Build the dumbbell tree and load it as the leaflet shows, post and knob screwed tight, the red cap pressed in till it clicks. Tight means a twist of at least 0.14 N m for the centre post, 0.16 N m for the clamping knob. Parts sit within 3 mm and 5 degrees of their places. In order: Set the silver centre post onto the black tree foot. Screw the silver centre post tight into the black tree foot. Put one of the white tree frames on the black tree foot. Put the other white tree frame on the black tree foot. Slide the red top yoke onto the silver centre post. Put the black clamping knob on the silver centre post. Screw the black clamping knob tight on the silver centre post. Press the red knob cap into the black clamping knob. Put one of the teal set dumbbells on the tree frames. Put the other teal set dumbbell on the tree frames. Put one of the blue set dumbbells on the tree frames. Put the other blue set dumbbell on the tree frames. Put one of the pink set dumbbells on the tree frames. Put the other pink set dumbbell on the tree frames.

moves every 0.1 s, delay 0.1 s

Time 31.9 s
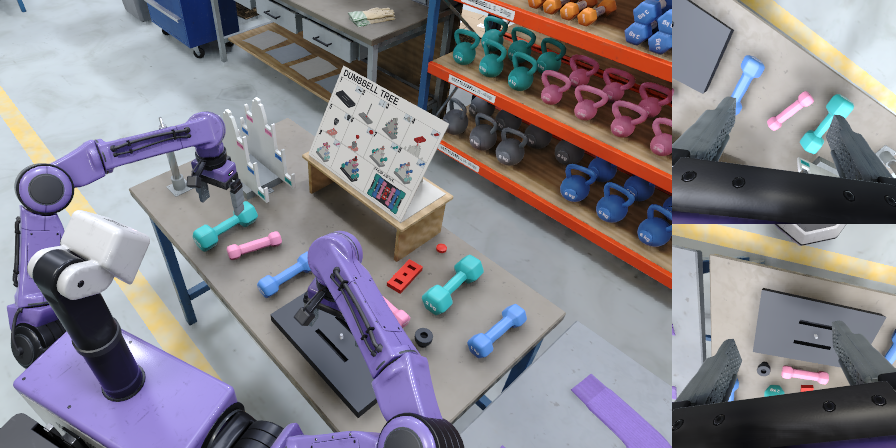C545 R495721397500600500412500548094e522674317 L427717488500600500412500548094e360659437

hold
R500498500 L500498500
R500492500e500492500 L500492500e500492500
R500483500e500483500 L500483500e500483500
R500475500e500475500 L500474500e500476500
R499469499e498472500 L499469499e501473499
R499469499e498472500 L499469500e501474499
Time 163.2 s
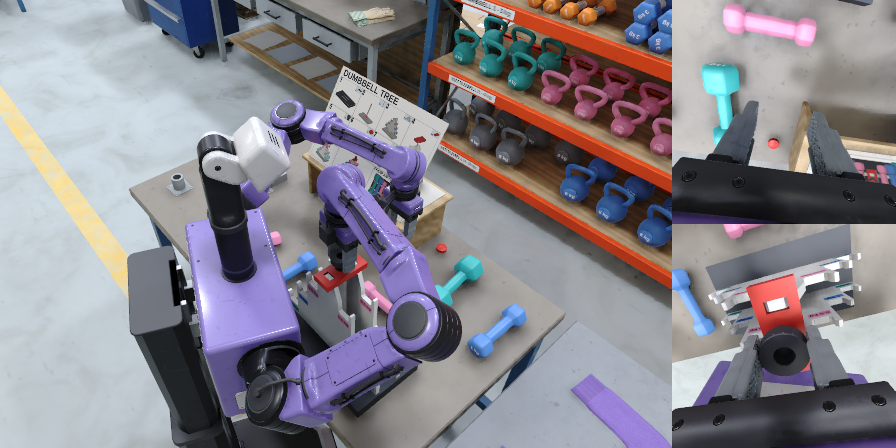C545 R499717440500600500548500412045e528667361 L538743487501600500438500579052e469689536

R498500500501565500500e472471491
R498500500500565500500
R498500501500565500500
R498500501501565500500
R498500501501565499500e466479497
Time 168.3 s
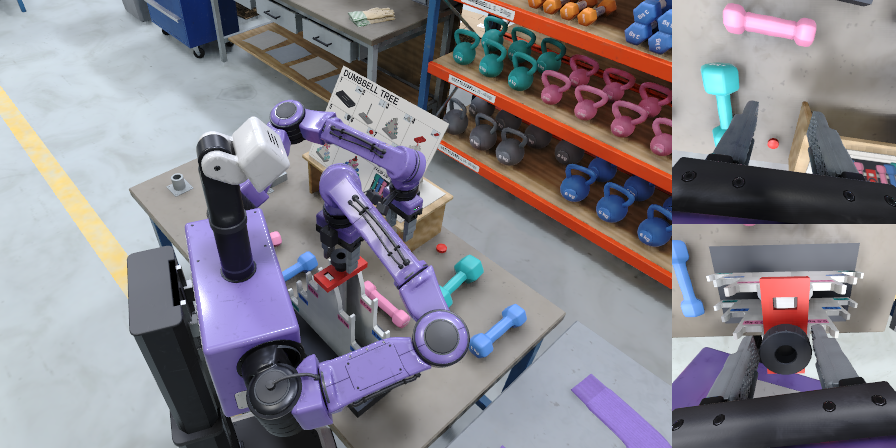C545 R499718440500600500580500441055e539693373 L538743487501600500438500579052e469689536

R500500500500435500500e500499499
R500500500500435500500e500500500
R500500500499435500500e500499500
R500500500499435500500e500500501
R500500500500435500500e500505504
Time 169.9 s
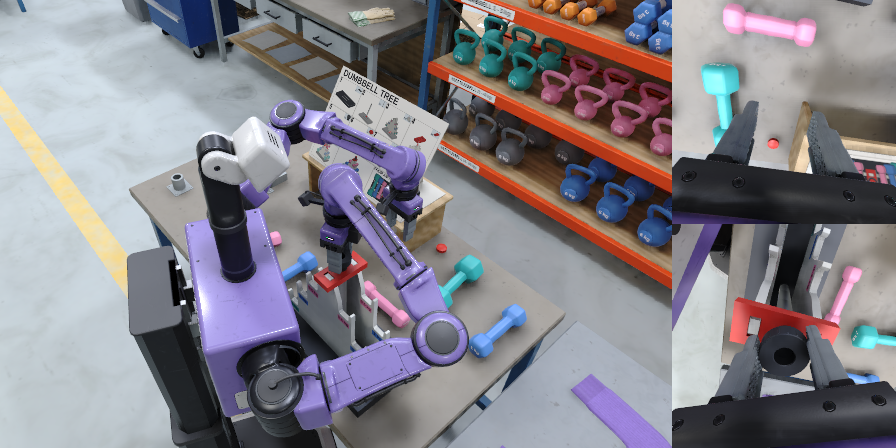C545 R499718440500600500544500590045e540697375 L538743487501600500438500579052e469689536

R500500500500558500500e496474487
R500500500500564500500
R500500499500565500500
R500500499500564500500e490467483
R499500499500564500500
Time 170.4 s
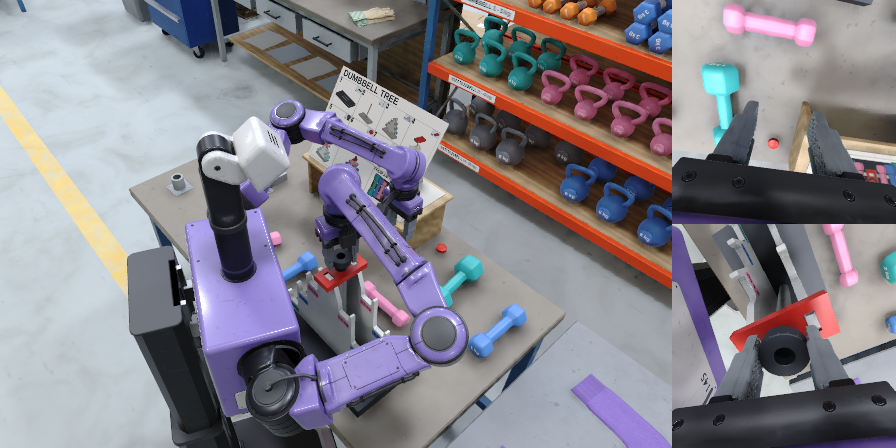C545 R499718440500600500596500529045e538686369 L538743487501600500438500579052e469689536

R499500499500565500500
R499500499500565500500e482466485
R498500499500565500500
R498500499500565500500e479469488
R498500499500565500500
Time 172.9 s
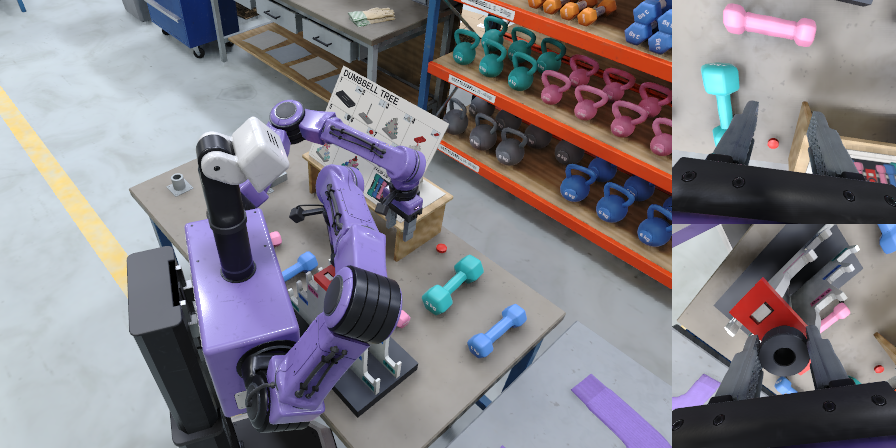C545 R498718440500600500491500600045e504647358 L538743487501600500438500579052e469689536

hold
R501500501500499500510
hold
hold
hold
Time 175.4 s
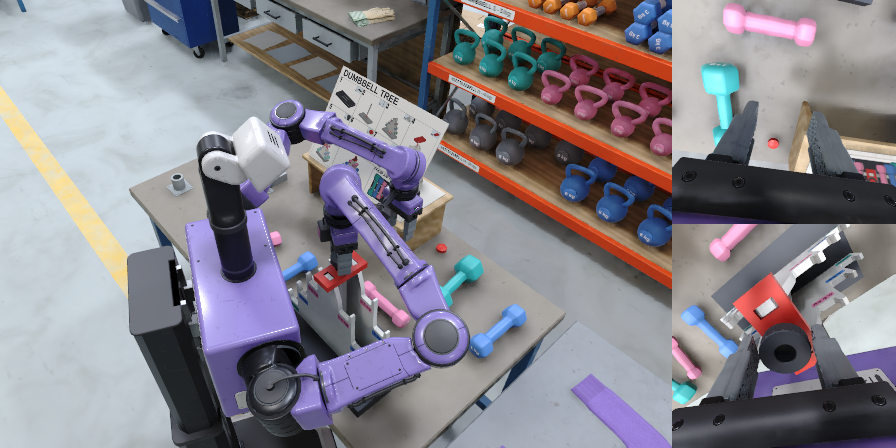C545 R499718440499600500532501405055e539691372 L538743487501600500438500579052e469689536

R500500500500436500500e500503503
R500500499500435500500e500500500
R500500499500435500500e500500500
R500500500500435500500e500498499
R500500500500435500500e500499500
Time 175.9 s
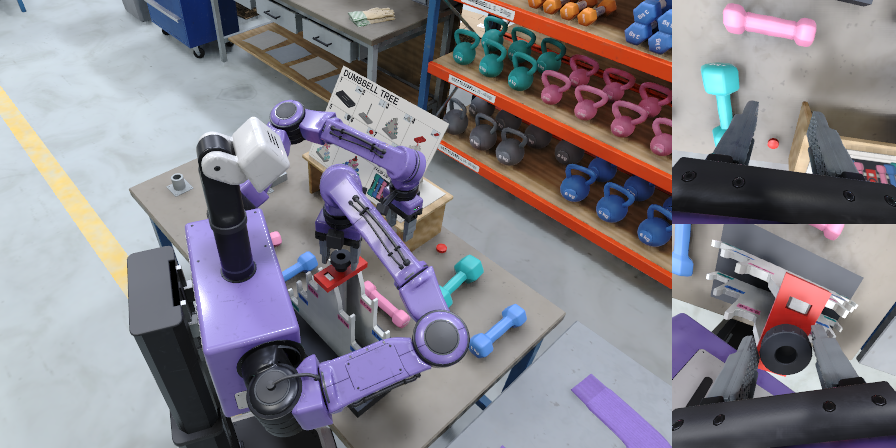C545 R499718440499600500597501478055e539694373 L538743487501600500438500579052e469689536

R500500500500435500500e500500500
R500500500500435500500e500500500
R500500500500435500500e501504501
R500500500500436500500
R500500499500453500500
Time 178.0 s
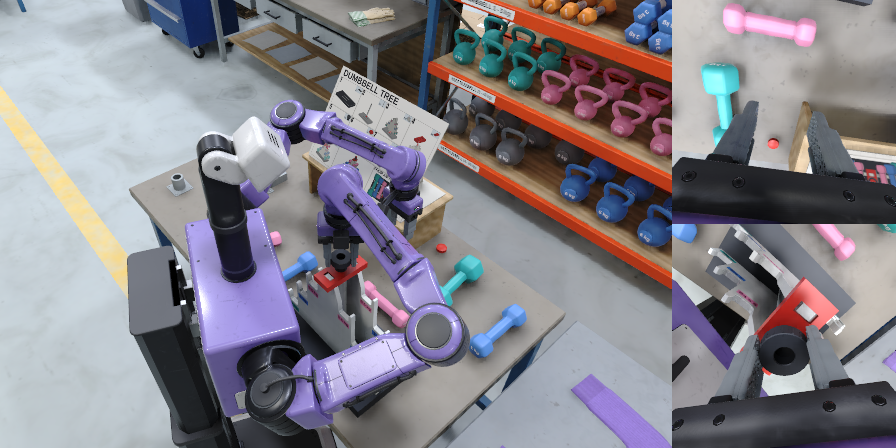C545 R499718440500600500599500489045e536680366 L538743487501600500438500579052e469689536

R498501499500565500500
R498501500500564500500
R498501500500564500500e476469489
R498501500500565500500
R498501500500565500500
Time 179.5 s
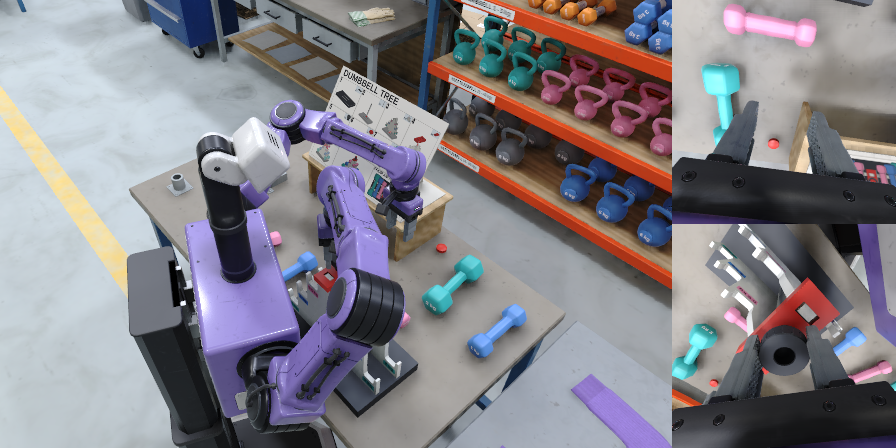C545 R499718439500600500400500504045e505648357 L538743487501600500438500579052e469689536

R499501502500565500500e501500501
R500501502500564500500e500500501
R500501502500565500500e499500501
R500501501500563500500e500500501
R500500501500546500500e500500501
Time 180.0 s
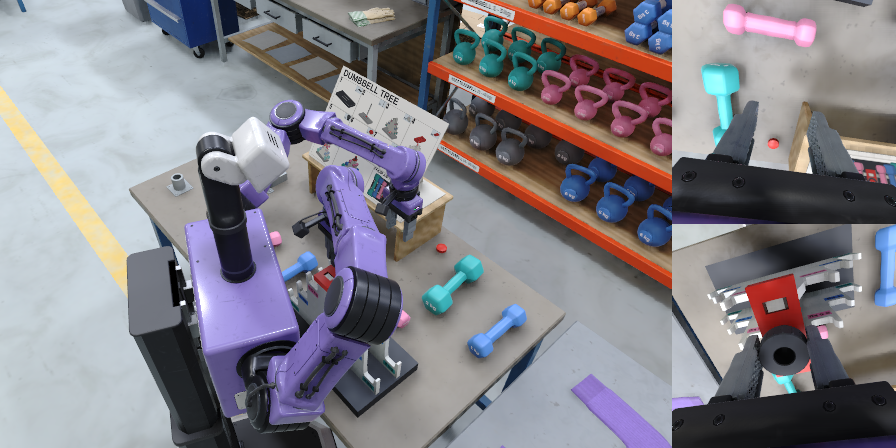C545 R498718439500600500452500588045e504647358 L538743487501600500438500579052e469689536

R500500501500524500500
hold
hold
hold
R500500501500499500510
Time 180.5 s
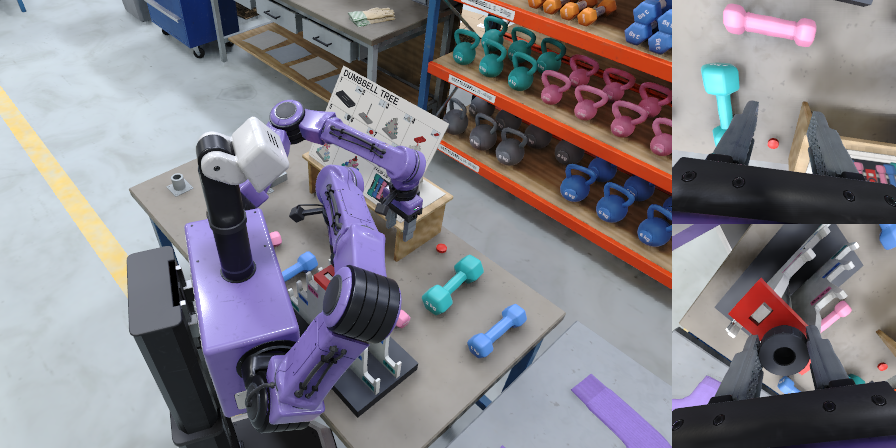C545 R498718440500600500492500600045e504647358 L538743487501600500438500579052e469689536

hold
R500501500
hold
R500500499500491500500
R500500499500471500500e518510500
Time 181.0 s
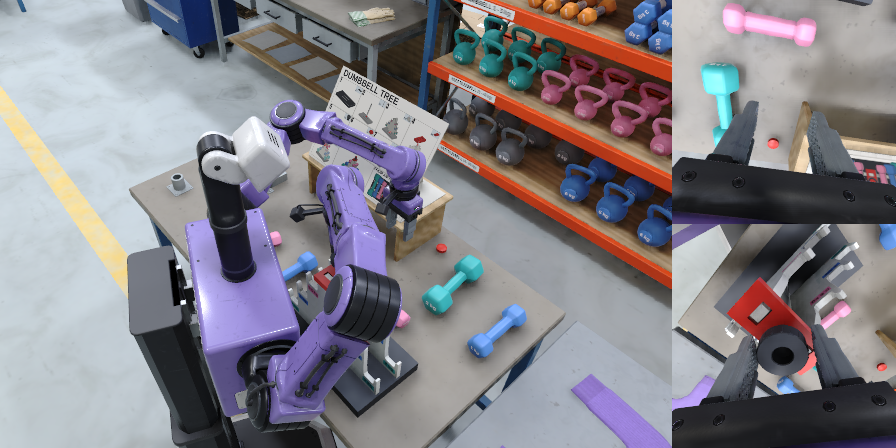C545 R499718440500600500491500600055e504647358 L538743487501600500438500579052e469689536

R500500500500450500500
R500500500500438500500e536524503
R500500500500435500500
R500500500500435500500e535529506
R500500500499435500500
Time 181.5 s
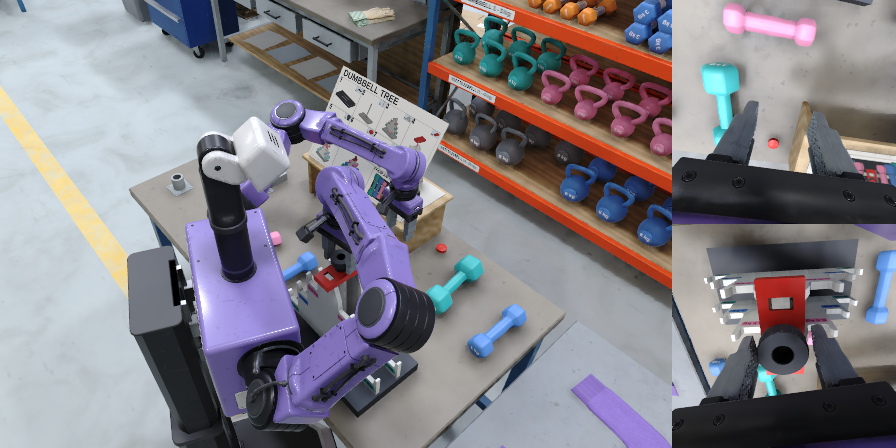C545 R499718440500600500421500562055e516655358 L538743487501600500438500579052e469689536

R500500500499436500500e530531510
R500500500500436500500
R500501500500435500500e526534511
R500501500500435500500
R499501500500435500500e521535515
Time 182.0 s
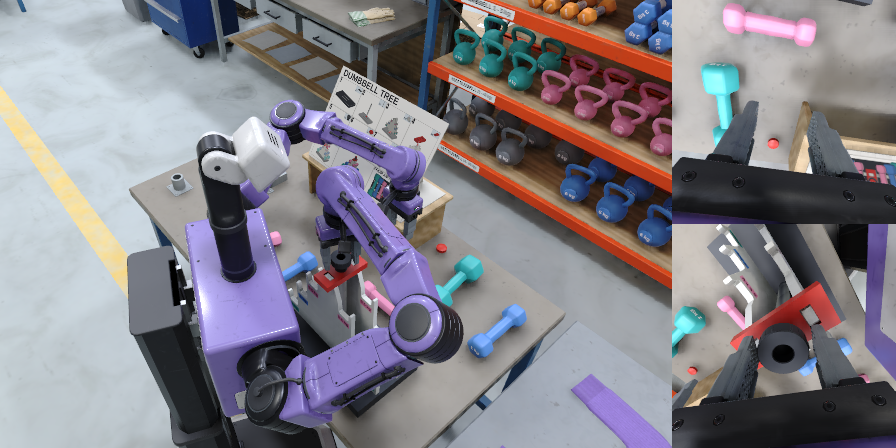C545 R499718440500600500406500465055e529668361 L538743487501600500438500579052e469689536

R499500500500436500500
R499500500500435500500e516535516
R500500500500435499500e513535517
R500500500500435499500
R500500500500436500500e508534517
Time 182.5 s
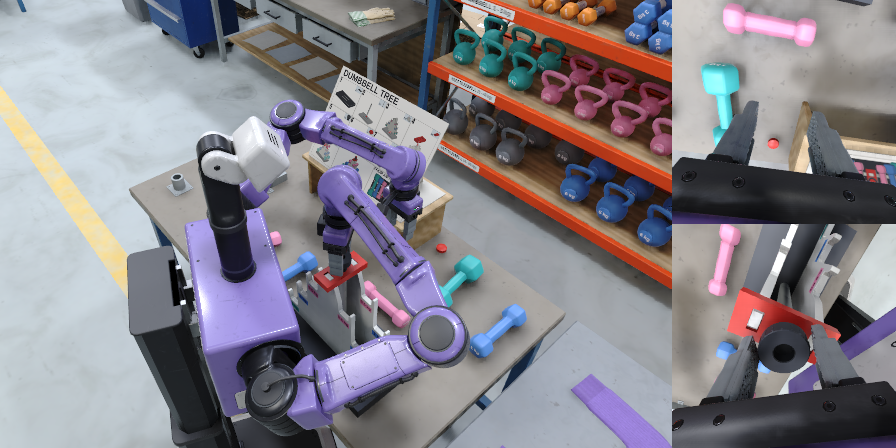C545 R499718440500600501482501402055e537684368 L538743487501600500438500579052e469689536

R499500500500436500500e505524512
R500500500500435500500e502514508
R500500500500435499500e500504504
R500500500500435499500e500501501
R499500500500435500500e500501501
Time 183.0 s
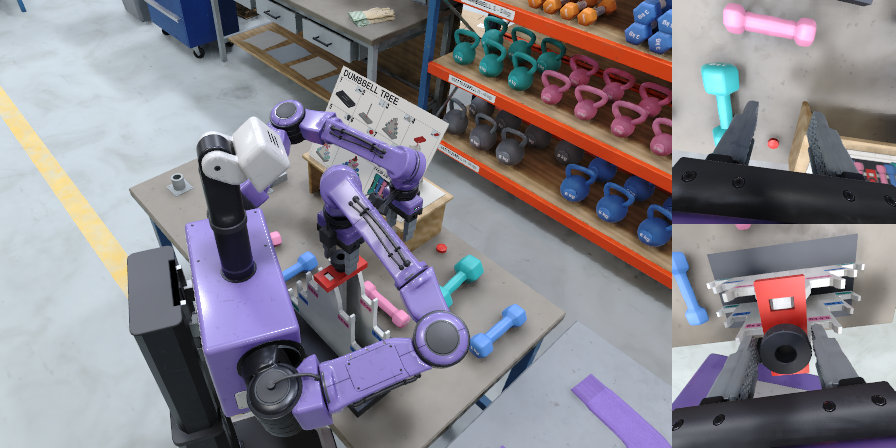C545 R499718440500600500574500433055e540694373 L538743487501600500438500579052e469689536

R500500500500435500500e500500500
R500500500500435500500e500500500
R500500499500435500500e500499499
R500500499500435500500e500499499
R500500499500435500500e500498498
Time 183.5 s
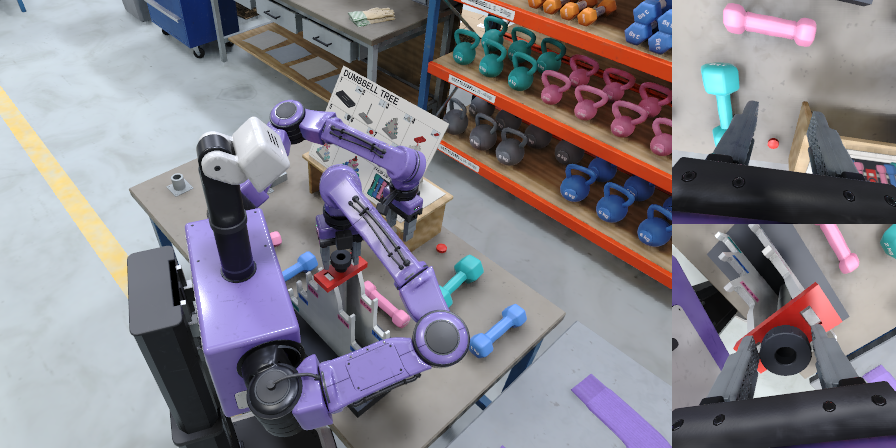C545 R499718440500600500596500529055e539694373 L538743487501600500438500579052e469689536

R500500500500435500500
R500500500500444500500
R500500500500465500500
R500500500500485500500
hold
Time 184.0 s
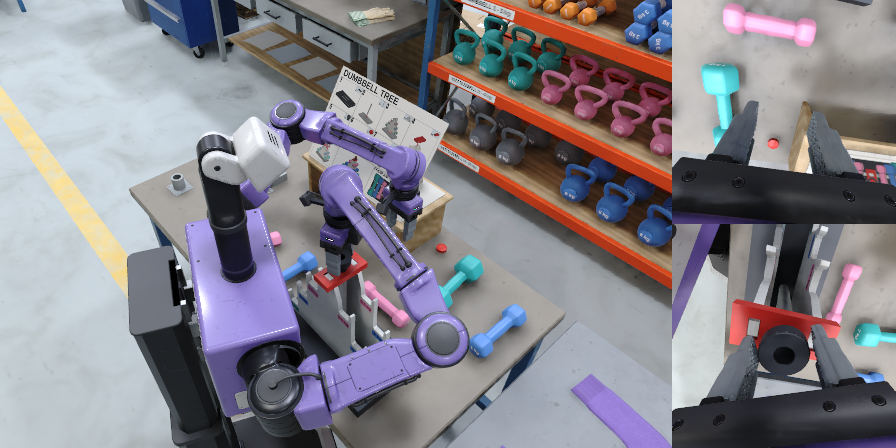C545 R499718440500600500545500589055e540697375 L538743487501600500438500579052e469689536

R499500500500500500479
R500500500
hold
hold
R500500500500508500500
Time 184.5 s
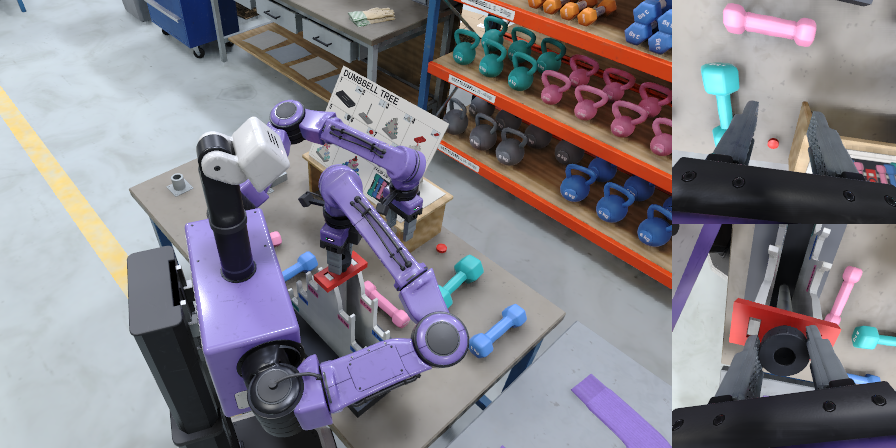C545 R499718440500600500544500590045e540697375 L538743487501600500438500579052e469689536

R500500500500529500500
R500500500500550500500
R500500500500562500500
R500500499499565500500e492467485
R500500499499565500500
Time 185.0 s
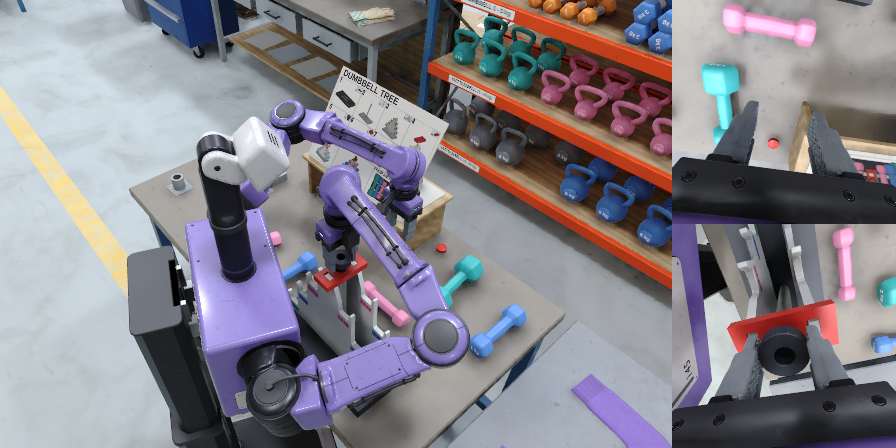C545 R499718440499600500587500548045e539690371 L538743487501600500438500579052e469689536

R499500499499565500500
R499500499499565500500e485465485
R499500499500565500500
R499500499500565500500
R498500499500564500500e479467488
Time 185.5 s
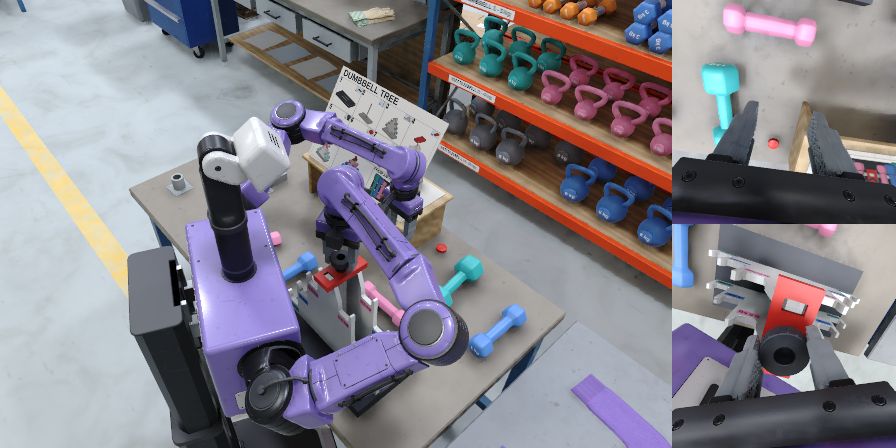C545 R499718440500600500587500450045e533675364 L538743487501600500438500579052e469689536

R498500499500564500500
R498500500500565501500
R498500500500565501500e472469491
R497500500500565500500
R497500500500565500500e468473494
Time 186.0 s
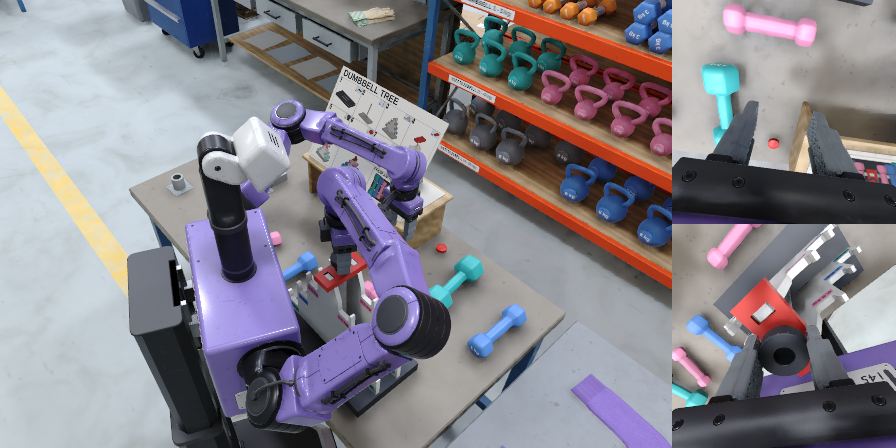C545 R499718440500600500503500400045e522660359 L538743487501600500438500579052e469689536

R497500501500565500500
R497500501500565500500
R498500501500565500500e468480499
R498500501500565500500e480488501
R498500502500565500500e493496502
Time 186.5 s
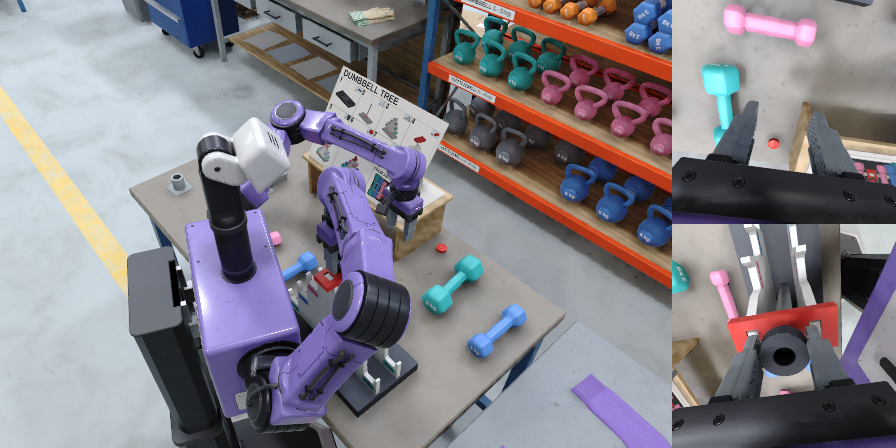C545 R499718439500600501416500446045e507649357 L538743487501600500438500579052e469689536

R498500502500565500500e497499502
R499500502500565500500e498499502
R499500502500565500500e499500502
R499500502500565500500e501500502
R500500502500565500500e500500502
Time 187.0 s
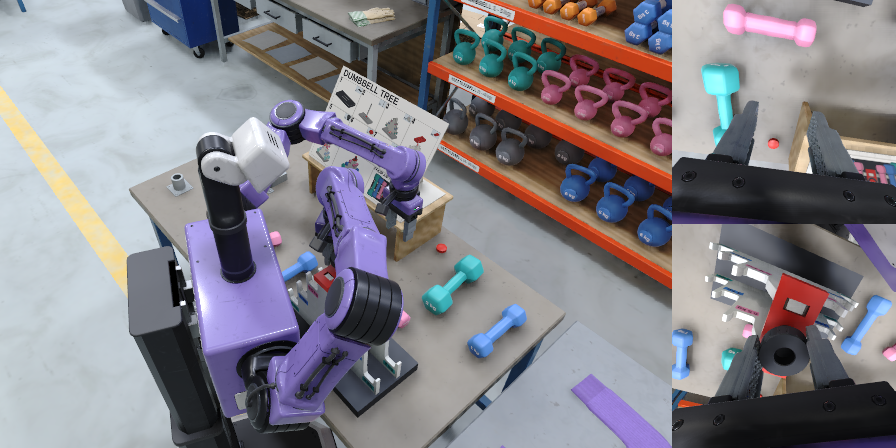C545 R499719439500600500410500544045e504647357 L538743487501600500438500579052e469689536

R500500502500565500500e502501502
R500500502500565500500e501501501
R500500501500556500500e499499501
R500500501500535500500
R500500501500515500500
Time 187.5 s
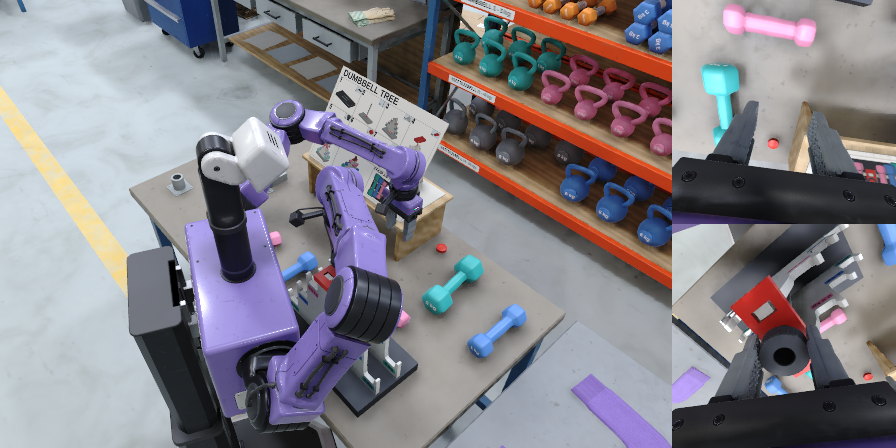C545 R498719440500600500485500599045e504648358 L538743487501600500438500579052e469689536

hold
hold
R501500501500500500510
hold
hold
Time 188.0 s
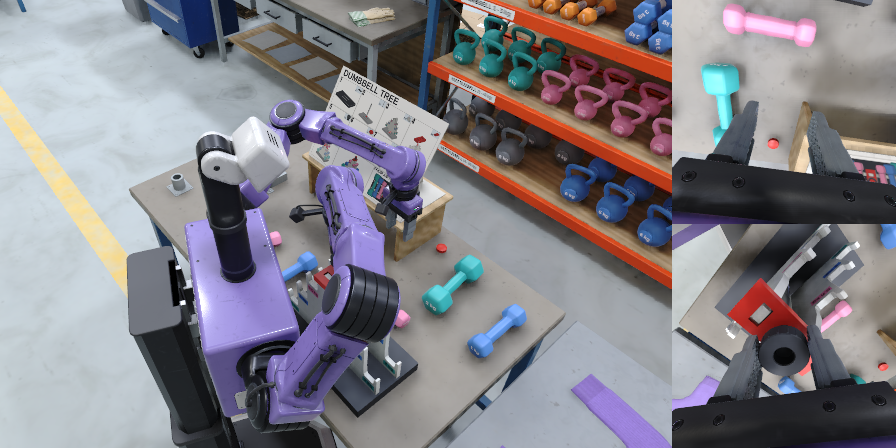C545 R499719440500600500492500600055e504647358 L538743487501600500438500579052e469689536

hold
R499500499500498500500
R499500499500481500500
R499500499500461500500e525515500
R500500500500445500500
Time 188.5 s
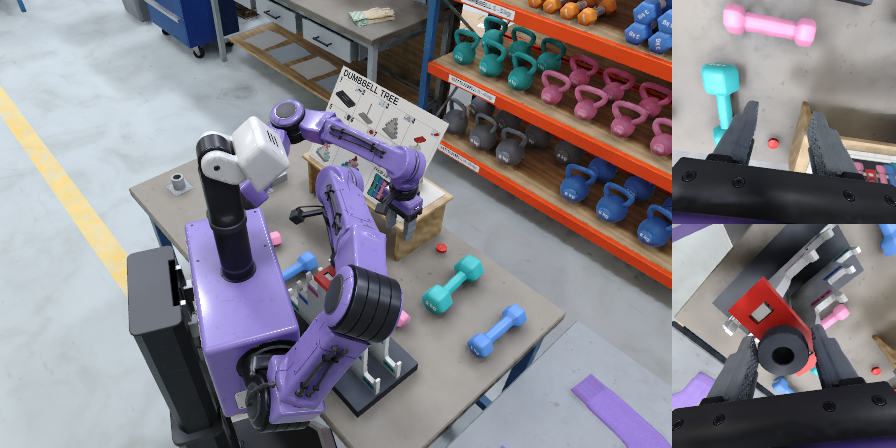C545 R498719440501600500480500598055e504647358 L538743487501600500438500579052e469689536

R501500500500439500500e536525503
R501500500500438500500
R500500500500438500500e533528506
R499500500499438500500
R500500500499438500500e528530509
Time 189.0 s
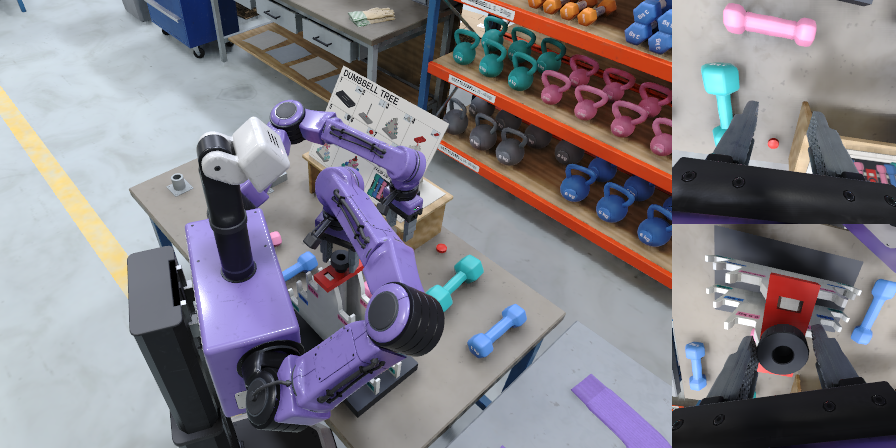C545 R499718440500600500408500540055e519658358 L538743487501600500438500579052e469689536

R500501500500438500500
R500501500500438500500e525532511
R500500500500438500500
R499500500500438500500e520533514
R499500500500438500500
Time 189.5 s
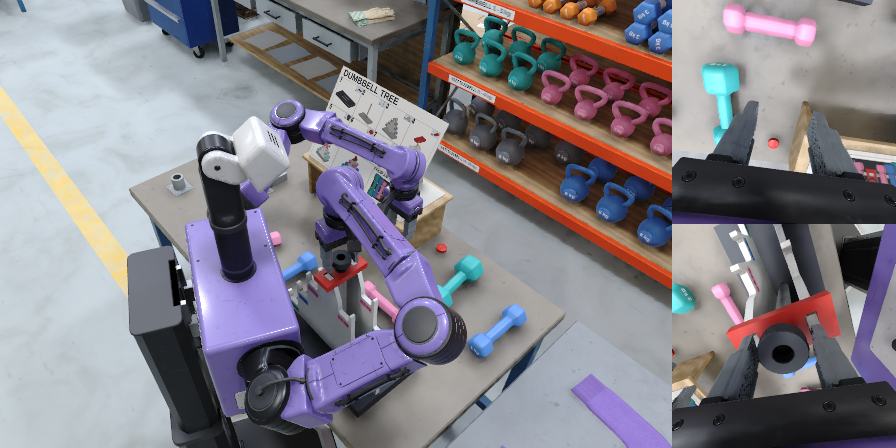C545 R499718440500600500416500446055e531672363 L538743487501600500438500579052e469689536

R499501500500438500500e515534516
R500500500500439499500
R500500500500439499500e510533517
R500500500500438499500
R500500500500438500500
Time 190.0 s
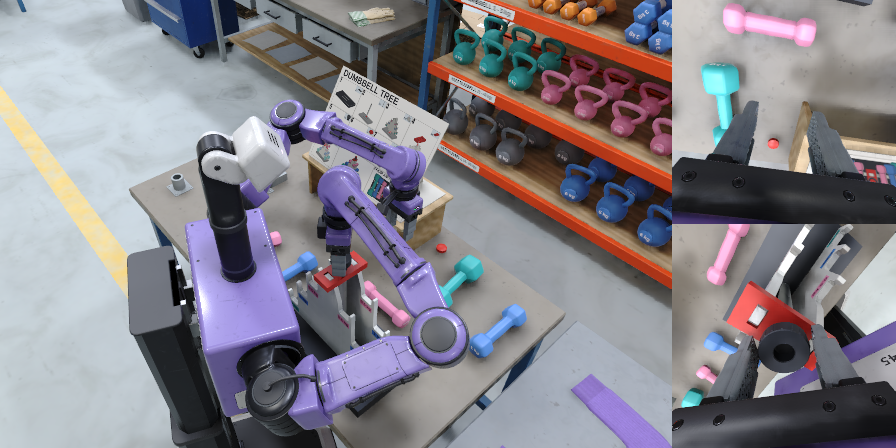C545 R499718440500600501498501400055e538686369 L538743487501600500438500579052e469689536

R500500500499438500500e503517509
R500501500499438500500e501508505
R499501500500438500500e500502502
R499500500500438500500e500499500
R500500499500438500500e500498499
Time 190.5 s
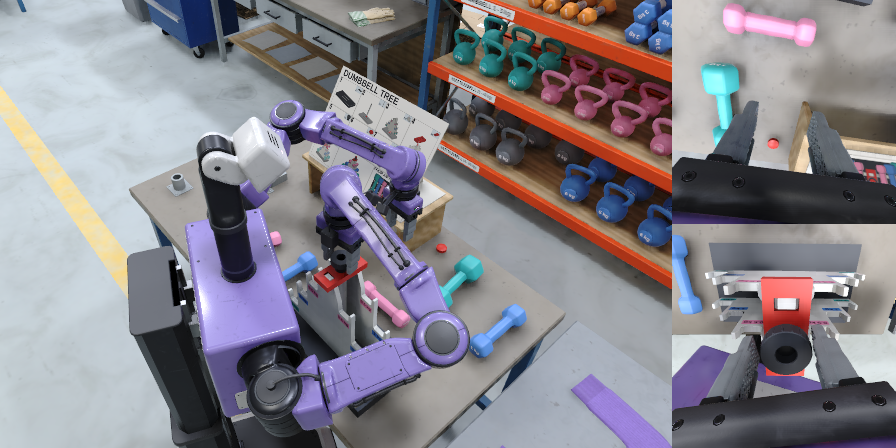C545 R498719440499600500582501443055e540694373 L538743487501600500438500579052e469689536

R500500499500438500500e500500500
R500500500500438500500e500500500
R500500500500440500500e500499499
R500500500500456500500
R500500500500477500500e500499499
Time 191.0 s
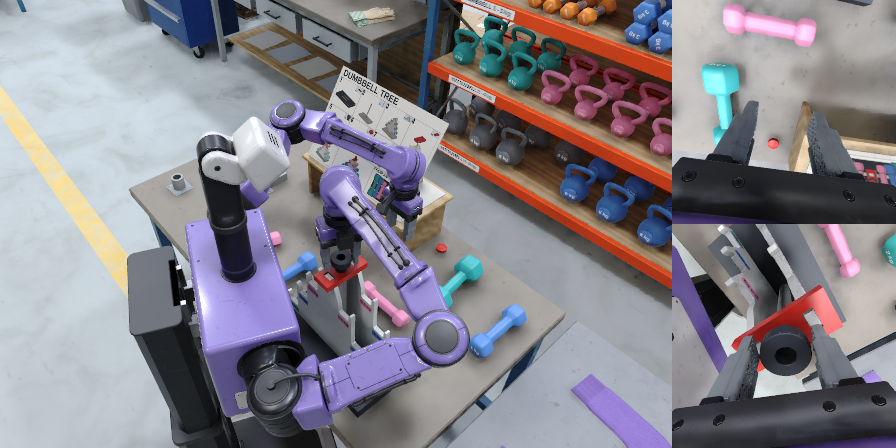C545 R499719440500600500594500534055e539694373 L538743487501600500438500579052e469689536

hold
R500499500500499500479
hold
hold
hold
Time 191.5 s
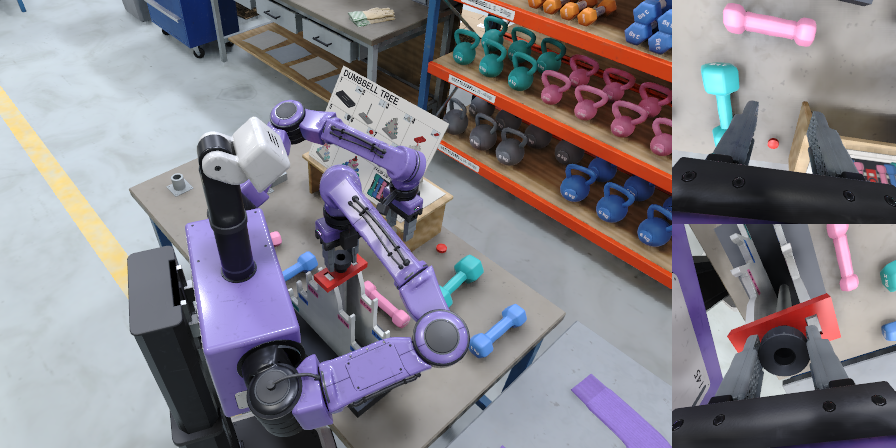C545 R499719440500600500589500545045e539693373 L538743487501600500438500579052e469689536

R499500499500501500500
R500500499500517500500
R499500499500537500500
R499500499500552500500
R499500499500557500500e492471486
R499500499500558500500
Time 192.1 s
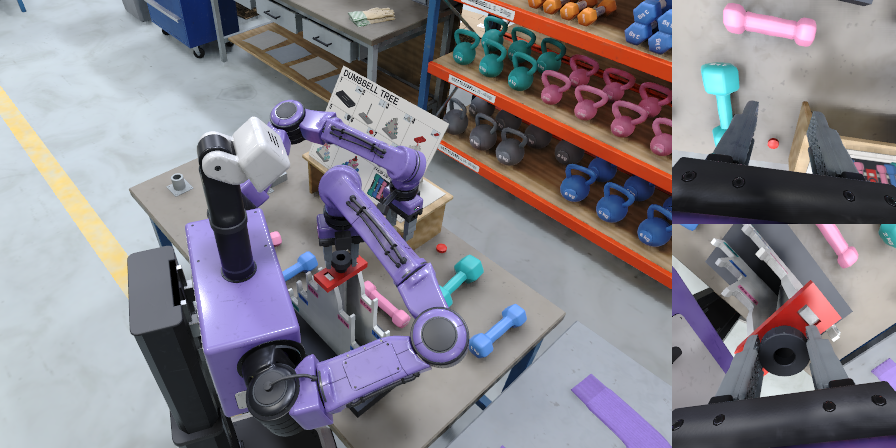C545 R499719440500600500600500502045e538688370 L538743487501600500438500579052e469689536

R499500499500559500500
R498500499500559500500e486469487
R498500499500559500500
R498500499500559500500
R498500500500559500500e480470489
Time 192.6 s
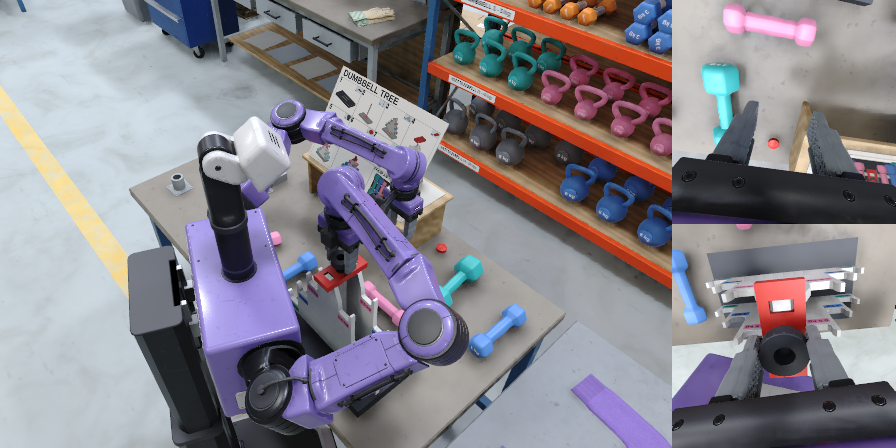C545 R499719440500600500562500422045e533674364 L538743487501600500438500579052e469689536

R498500500500559500500
R497500500500558500500
R497500500500543500500e482480494
R497500501500524500500
hold
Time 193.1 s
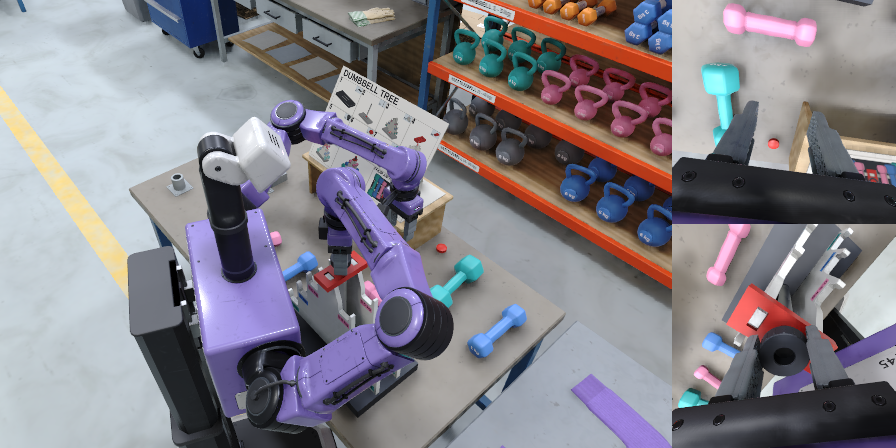C545 R499719439500600500487500401045e523661359 L538743487501600500438500579052e469689536

hold
hold
R499500501500500500500
hold
hold
hold
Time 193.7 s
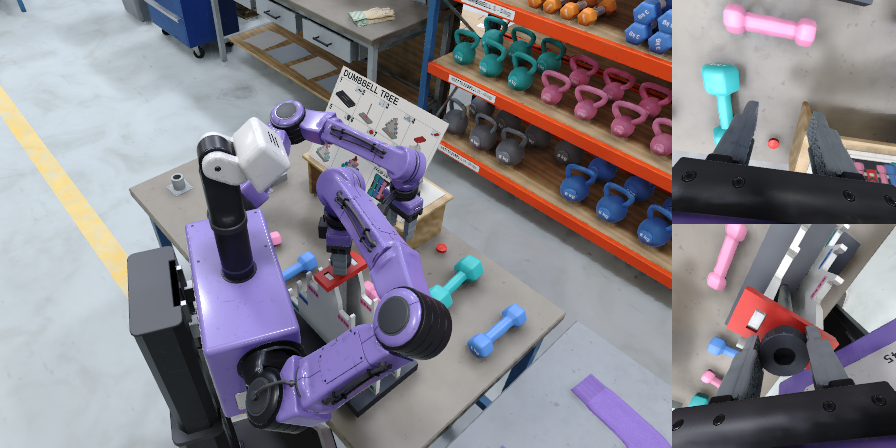C545 R499719439500600500483500401045e523661359 L538743487501600500438500579052e469689536

R498500501500500500510
hold
hold
hold
hold
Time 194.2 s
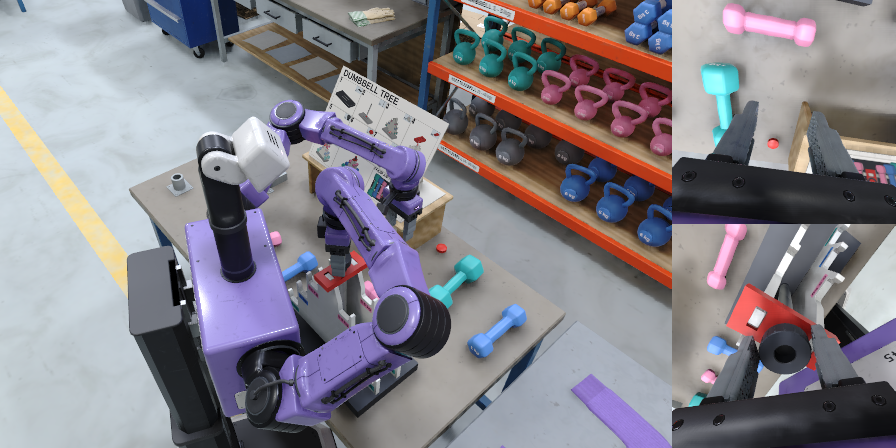C545 R499719440500600500483500401055e523661359 L538743488501600500438500579052e469689536

R501500499
hold
hold
hold
Le499491497
Le496478492
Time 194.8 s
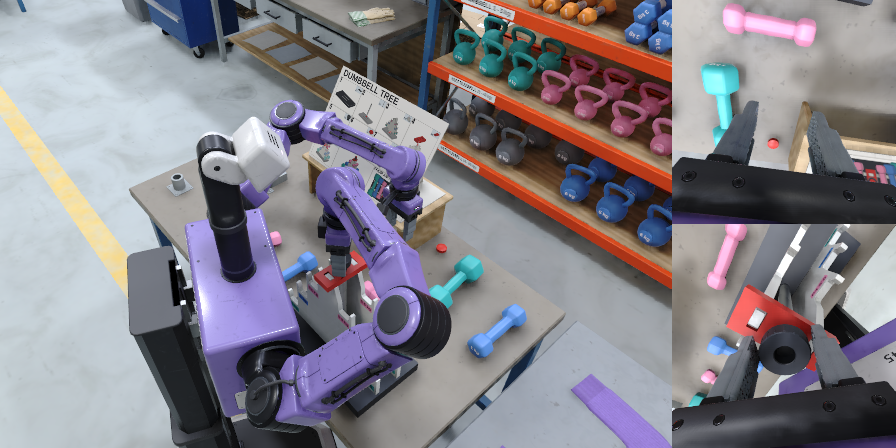C545 R499719440500600500483500401055e523661359 L538743487501600500438500579052e469689536

Le494467487
Le494462483
Le494460479
Le494459475
Le495460471
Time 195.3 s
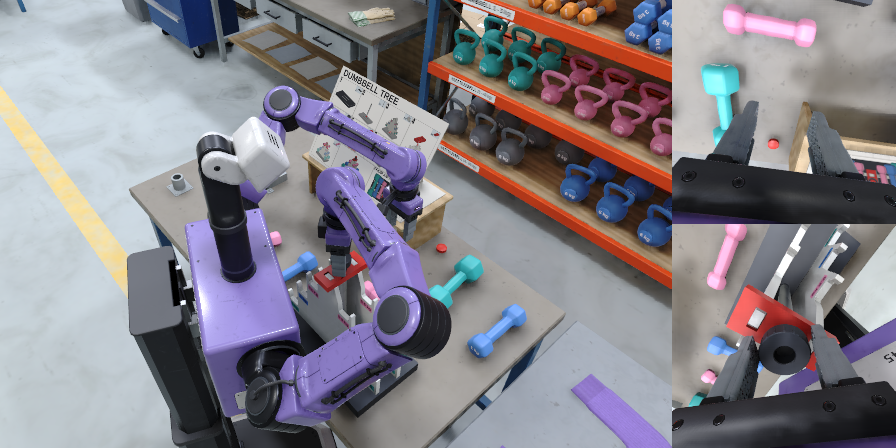C545 R499719440500600500483500401055e523661359 L538743487501600500438500579052e467675530

Le495462467
Le496464463
L500499500500500500500e497466460
Le499474467
hold
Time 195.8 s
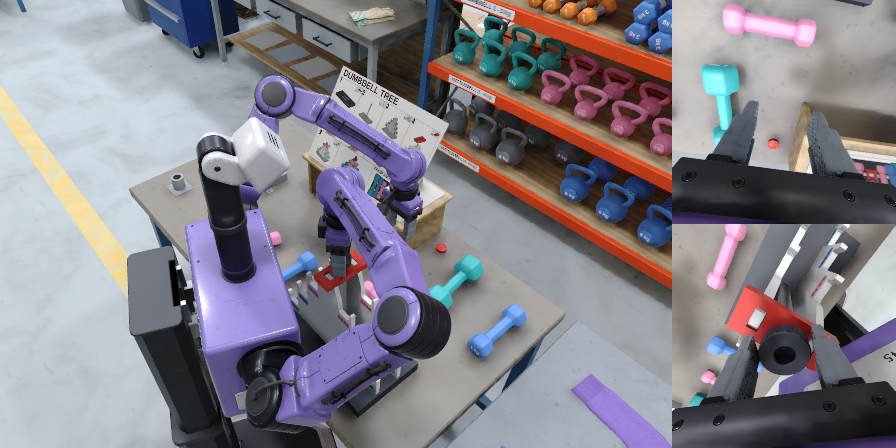C545 R499719440500600500483500401055e523661359 L538743487501600500438500579052e464658515

hold
hold
R499487501 L506506502501496500500
R501476499500501500500 L514512503503491499500
R513475495 L523519506505486499500
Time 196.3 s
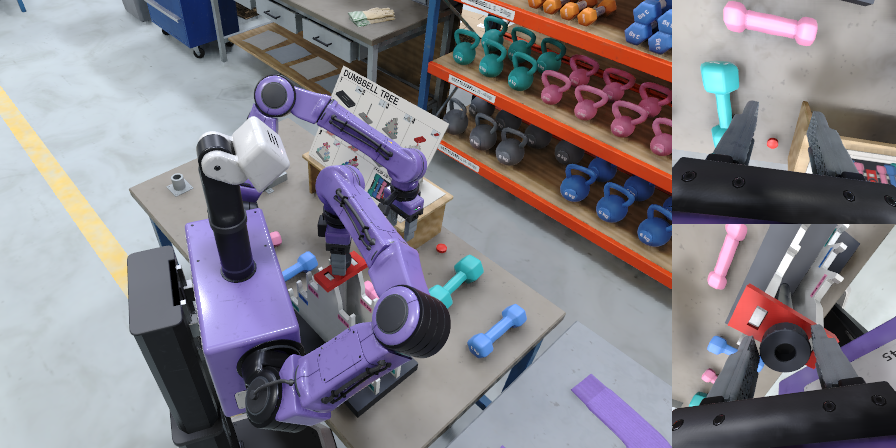C545 R499716440500600500483500401055e522661359 L539744488501600501436500577052e465655510

R528486489 L529523507506483498500
R542504485500500501500 L531526510506481498500
R550519483500500501495e521524478 L530527512507480498500
R553529482e524529478 L526524513507480498500
R552532482e521530478 L522521514507480497500
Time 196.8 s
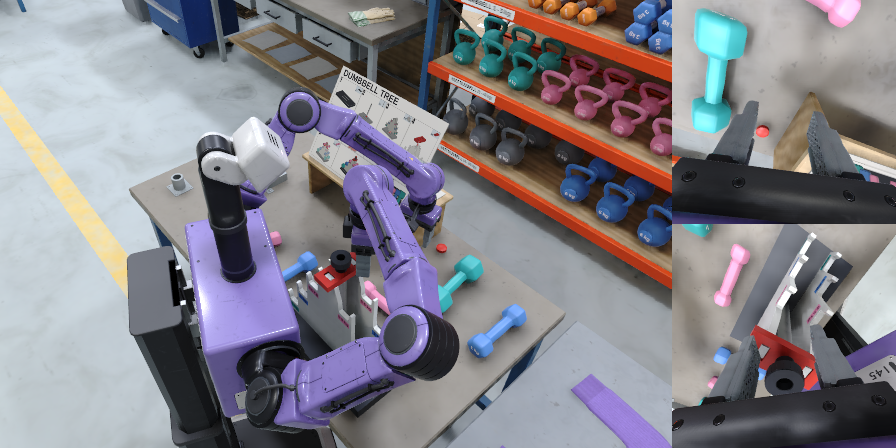C545 R514715434499600500483500402050e524663352 L552755492501599510418495556052e478658501

R551532482e518528479 L520519515507479497500
R551532482e515528480 L519520516507479497500
R552531482e514528481 L519520518507480497500
R552532482e512529483 L520521519507480498500
R552531482 L521521520507480498500
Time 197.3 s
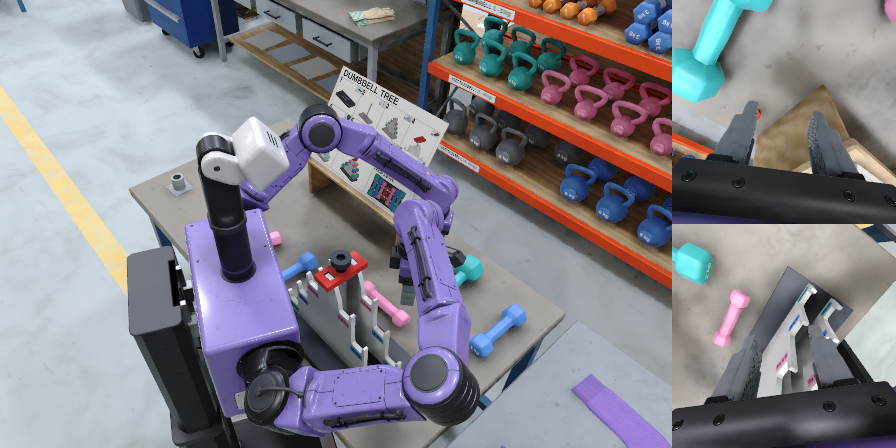C545 R537730425499600500483500402050e533676342 L561764499500598521404494527052e489665492

R550531483 L521522521507480498500
R544526485 L521522523507480497500
R535521488 L521522523507480497500
R521512493 L521522524507480497500
R509505497 L521522524507480498500
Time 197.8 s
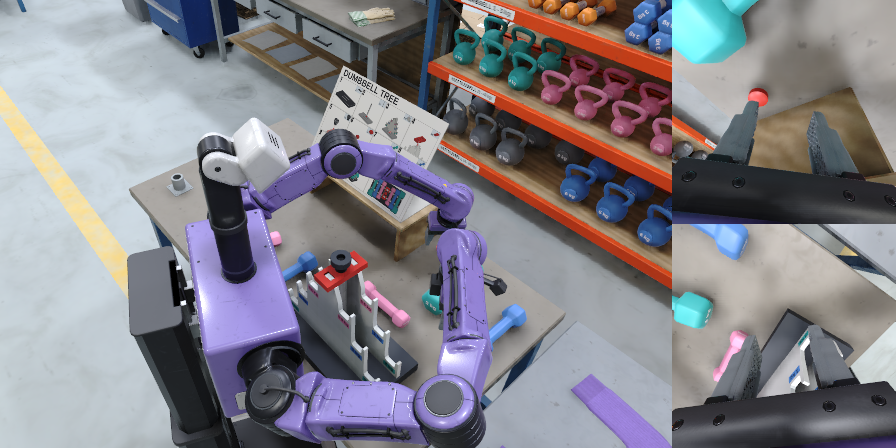C545 R557742418499600500482500402050e536687337 L571774508494595530400496495052e500679487

L519521523506480498500
L515522520506482498500
L509525518504488498500
L505528516
L502520512
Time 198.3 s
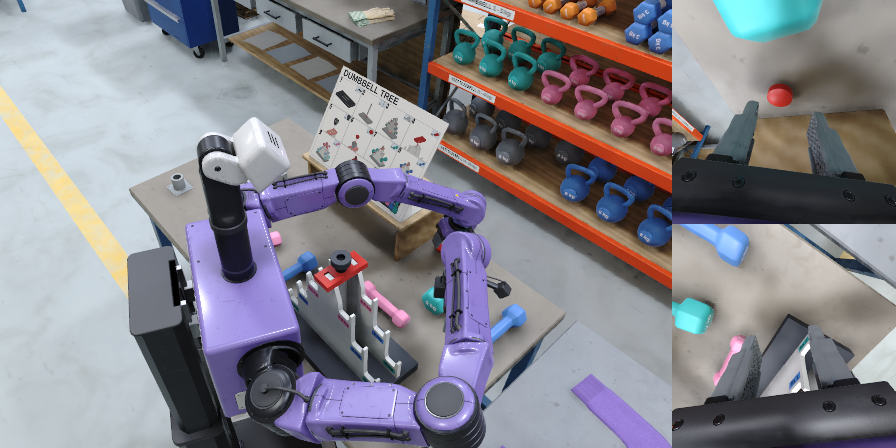C545 R558743418500600500482500402050e537688336 L578784517488593535405500469052e507701486

hold
L500502502
L500500500
hold
hold
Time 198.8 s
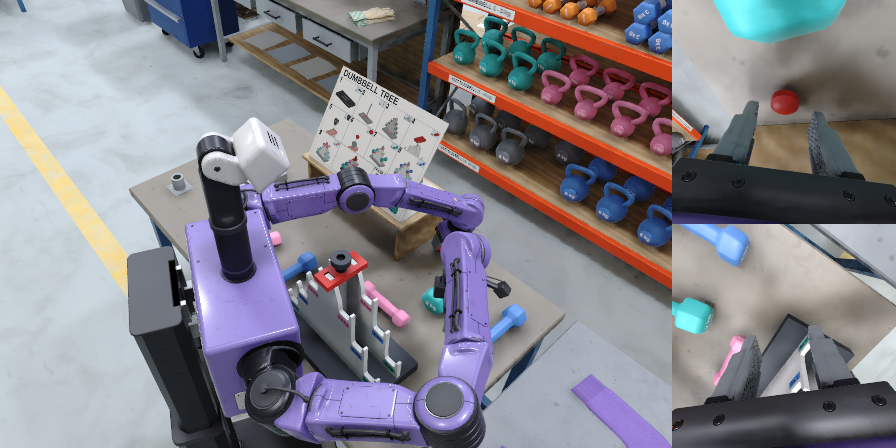C545 R558743418500600500482500402050e537688337 L578788520488593536405500468052e508707488

L499505503
L498509505
L498511506
L498511505
L499511504
L499510503
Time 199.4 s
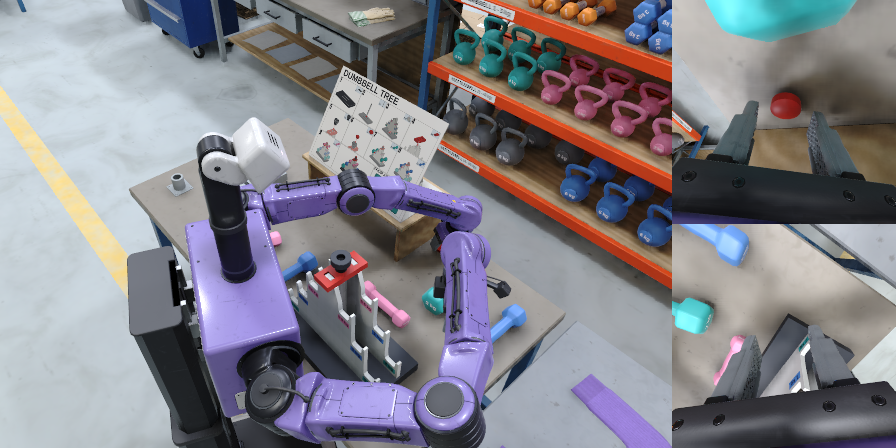C545 R558743418500600500482500402050e537688337 L578792522488593536405500469052e508709489

hold
L499503501
hold
hold
hold
L500500500500500500463
